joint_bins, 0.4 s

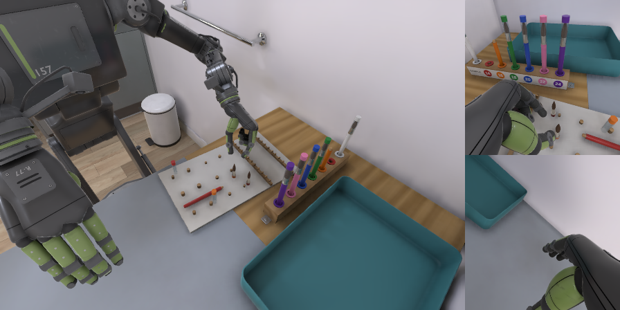R joints 73 34 -57 109 -132 99 -122, 524 -130 245, 0 0 -100, 100 0 0, 96, tips 15 -12 123, 21 106 124, 4 106 125, -13 107 122, -28 104 102. L joints 2 55 -14 126 32 -58 79, 455 249 91, 24 -51 -83, -90 -43 1, 12, tips 15 -28 125, 15 -66 125, 6 -43 74, -10 -40 66, -22 -39 59. Torso joints 426. Base. Camera 769 -98 570, -48 49 -73, 70 71 2

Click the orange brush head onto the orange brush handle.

128 128 128 128 128 128 128 255 128 128 128 128 128 128 128 128 128 128 128 128 128 128 128 133 109 114 117 110 130 125 32 128 128 128 128 128 128 128 128 128 128 128 128 128 128 128 128 128 128 128
